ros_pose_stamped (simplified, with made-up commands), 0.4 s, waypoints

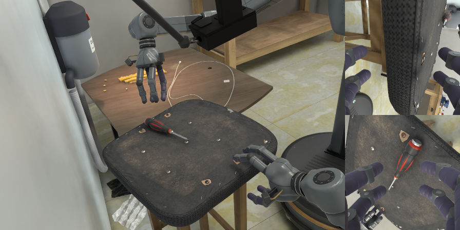R 648 -495 313, 34 34 -88, -76 -45 -47, 58, tips 22 -39 176, 22 38 176, -22 38 176, -22 -38 176. L 651 -86 178, -12 -89 -43, -6 -43 90, 112, tips 22 66 176, 22 -65 176, -22 -65 176, -22 65 176. Camera 1243 319 873, -53 -65 -54, -71 69 -14
right_pose: {position: {x: 0.6485, y: -0.4955, z: 0.3128}, orientation: {x: -0.850, y: 0.465, z: -0.067, w: 0.240}}
right_gripper: {position: 0.0582}
right_thumb: {thumb_x: 0.0221, thumb_y: -0.0391, thumb_z: 0.1758}
right_index: {index_x: 0.0221, index_y: 0.0383, index_z: 0.1761}
right_middle: {middle_x: -0.0221, middle_y: 0.0382, middle_z: 0.1761}
right_ring: {ring_x: -0.0221, ring_y: -0.0382, ring_z: 0.1761}
left_pose: {position: {x: 0.6508, y: -0.0858, z: 0.1782}, orientation: {x: 0.845, y: -0.056, z: -0.034, w: 0.530}}
left_gripper: {position: 0.1119}
left_thumb: {thumb_x: 0.0221, thumb_y: 0.0659, thumb_z: 0.1758}
left_index: {index_x: 0.0221, index_y: -0.0652, index_z: 0.1758}
left_middle: {middle_x: -0.0221, middle_y: -0.0652, middle_z: 0.1758}
left_ring: {ring_x: -0.0221, ring_y: 0.0652, ring_z: 0.1758}

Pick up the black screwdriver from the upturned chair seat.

right_pose: {position: {x: 0.6635, y: -0.4928, z: 0.2984}, orientation: {x: -0.798, y: 0.570, z: 0.024, w: 0.196}}
right_gripper: {position: 0.0587}
right_thumb: {thumb_x: 0.0221, thumb_y: -0.0389, thumb_z: 0.1758}
right_index: {index_x: 0.0221, index_y: 0.0386, index_z: 0.1762}
right_middle: {middle_x: -0.0221, middle_y: 0.0386, middle_z: 0.1762}
right_ring: {ring_x: -0.0221, ring_y: -0.0386, ring_z: 0.1762}
left_pose: {position: {x: 0.6479, y: -0.1116, z: 0.1652}, orientation: {x: 0.846, y: -0.053, z: -0.033, w: 0.529}}
left_gripper: {position: 0.1122}
left_thumb: {thumb_x: 0.0221, thumb_y: 0.0660, thumb_z: 0.1758}
left_index: {index_x: 0.0221, index_y: -0.0655, index_z: 0.1758}
left_middle: {middle_x: -0.0221, middle_y: -0.0655, middle_z: 0.1758}
left_ring: {ring_x: -0.0221, ring_y: 0.0656, ring_z: 0.1757}
